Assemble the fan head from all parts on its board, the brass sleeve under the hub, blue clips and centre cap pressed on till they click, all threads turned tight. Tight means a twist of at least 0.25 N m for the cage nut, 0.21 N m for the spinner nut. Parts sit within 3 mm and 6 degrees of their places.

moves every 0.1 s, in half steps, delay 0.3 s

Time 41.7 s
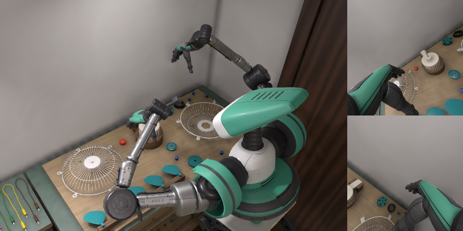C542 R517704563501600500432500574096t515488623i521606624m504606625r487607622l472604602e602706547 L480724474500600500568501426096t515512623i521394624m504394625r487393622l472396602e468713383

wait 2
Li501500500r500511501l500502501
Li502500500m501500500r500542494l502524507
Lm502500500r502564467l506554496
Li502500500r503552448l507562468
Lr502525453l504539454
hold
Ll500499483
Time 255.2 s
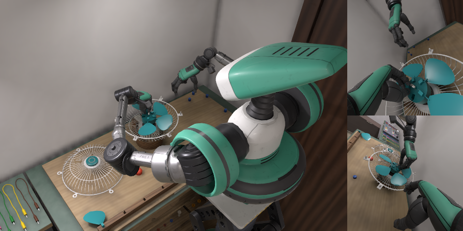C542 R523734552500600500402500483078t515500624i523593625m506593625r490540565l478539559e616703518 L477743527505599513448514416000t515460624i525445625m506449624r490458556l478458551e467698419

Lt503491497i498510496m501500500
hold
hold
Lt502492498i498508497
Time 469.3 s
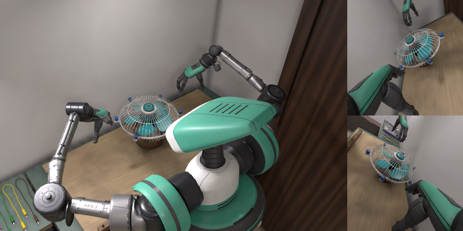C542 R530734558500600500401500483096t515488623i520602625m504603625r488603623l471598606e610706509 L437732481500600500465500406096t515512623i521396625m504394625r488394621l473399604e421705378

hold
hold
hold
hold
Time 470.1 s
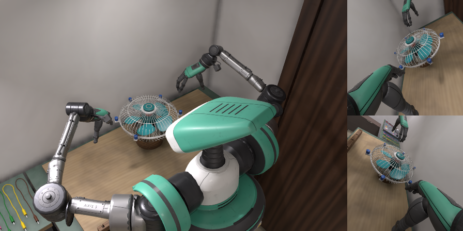C542 R530734558500600500401500483096t515487623i521603625m504606626r487606622l472604602e610706509 L437732481500600500465500406096t515512623i521396625m504394625r488394621l473399604e421705378

hold
hold
hold
hold
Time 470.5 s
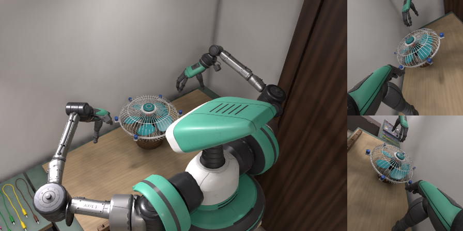C542 R530734558500600500401500483096t515487623i521603625m504606626r487606622l472604602e610706509 L437732481500600500465500406096t515512623i521396625m504394625r488394621l473399604e421705378

done
